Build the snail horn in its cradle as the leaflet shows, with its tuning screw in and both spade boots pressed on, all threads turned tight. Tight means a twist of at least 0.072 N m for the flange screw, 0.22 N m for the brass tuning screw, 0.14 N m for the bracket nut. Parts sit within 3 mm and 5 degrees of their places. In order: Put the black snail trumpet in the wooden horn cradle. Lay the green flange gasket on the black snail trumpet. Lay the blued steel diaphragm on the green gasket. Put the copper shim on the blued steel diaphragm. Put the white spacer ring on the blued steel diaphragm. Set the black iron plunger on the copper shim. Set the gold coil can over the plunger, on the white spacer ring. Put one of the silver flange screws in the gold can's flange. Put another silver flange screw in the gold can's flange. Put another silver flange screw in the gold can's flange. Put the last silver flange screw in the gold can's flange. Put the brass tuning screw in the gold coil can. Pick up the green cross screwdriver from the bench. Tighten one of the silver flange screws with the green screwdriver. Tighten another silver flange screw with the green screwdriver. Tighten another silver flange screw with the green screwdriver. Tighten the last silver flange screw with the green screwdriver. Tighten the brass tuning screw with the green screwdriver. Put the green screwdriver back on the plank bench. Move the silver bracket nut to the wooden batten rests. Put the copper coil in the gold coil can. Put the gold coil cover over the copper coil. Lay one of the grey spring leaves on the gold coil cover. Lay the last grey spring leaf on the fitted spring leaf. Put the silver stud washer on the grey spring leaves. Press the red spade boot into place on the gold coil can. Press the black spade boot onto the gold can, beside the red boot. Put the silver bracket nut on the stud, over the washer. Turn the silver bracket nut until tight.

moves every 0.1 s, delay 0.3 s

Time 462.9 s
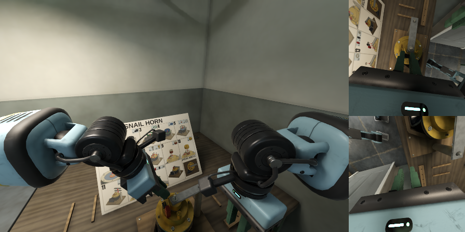C520 R534586295500600500461500592018e609536280 L492578312548585521540500408014e392533280

L499512500
L500508500
L500503500
hold
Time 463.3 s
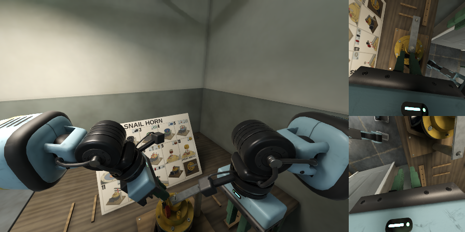C520 R534586295500600500461500592018e609536280 L492580312548585522542500409014e392534280

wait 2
L500502500500500501500
L500505499
L500506499
L500506500e500500500
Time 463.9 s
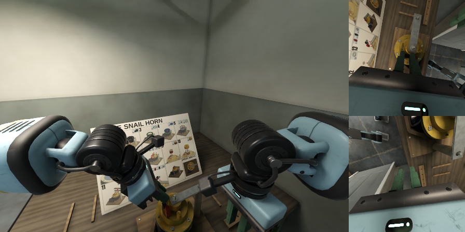C520 R534586295500600500461500592018e609536280 L492582312548585522542500409014e391535280

L500506500e501498500
L500505500
L500504500
L500503500
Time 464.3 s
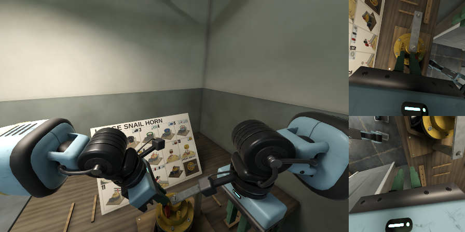C520 R534586295500600500461500592018e609536280 L492584312547585522542500409014e392536280

L500500500
hold
hold
hold
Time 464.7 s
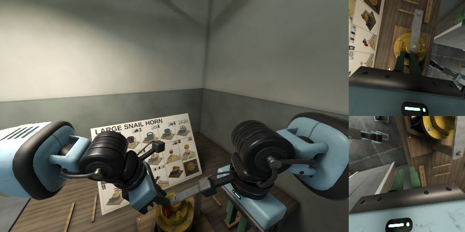C520 R534586295500600500461500592018e609536280 L492585312547585522542500409014e392536280

hold
hold
L500500500500500500510
L500500500500499500504
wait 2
L500501499498500503500
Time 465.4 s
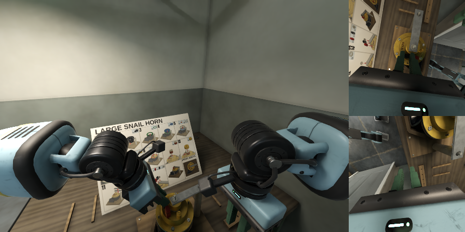C520 R534586295500600500461500592018e609536280 L492585312547585522542500409015e392536280

L499502499494500512500
L498502499491501520500
L498502499490501522500
L498502499490500522500
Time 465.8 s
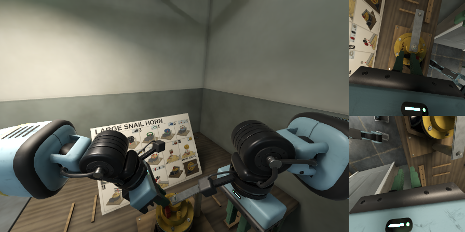C520 R534586295500600500461500592018e610536280 L492585312546586522543500410018e393535281

L497502499490500522500
L498502499492500519500
L498503499496500511500
L498504499499500504482
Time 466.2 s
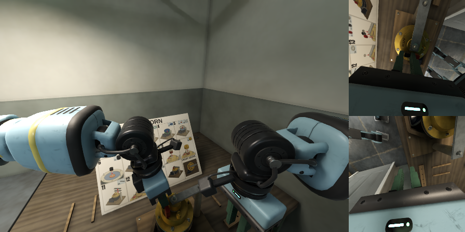C520 R534586295500600500461500592018e609536280 L491586312518598508543500410018e407529286

hold
hold
L499504500
hold
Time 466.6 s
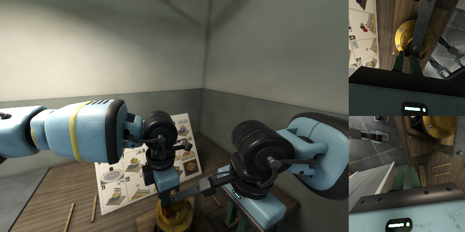C520 R534586295500600500461500592018e609536280 L491585311500600500543500410014e417526288

hold
L499507500
L499510500
L499513500
L499516500
L499519500
L499521500
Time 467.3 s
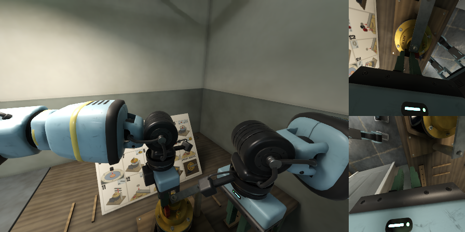C520 R534586295500600500461500592018e609536280 L491586312500600501543501410014e417526289

L499524500
L499527500e501508503
hold
hold
L499529500
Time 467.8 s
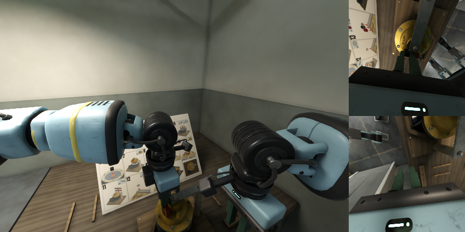C520 R534586295500600500461500592018e610537281 L491586312501600502543501410014e417527289

L499530500
hold
R500501502 L500500502500500500500
hold
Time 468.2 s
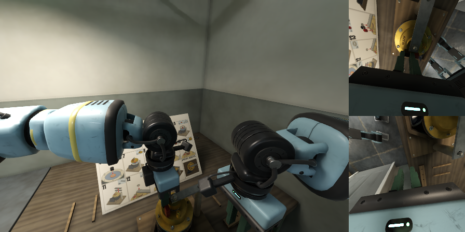C520 R534586295500600500461500592018e610537281 L491587312501600502543501410015e417526289

L501500502
hold
R500500500
hold
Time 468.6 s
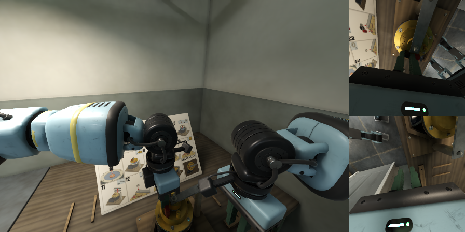C520 R534586295500600500461500592018e609536280 L491587312501600501543501410014e417526288

hold
L500499500
hold
L500498500
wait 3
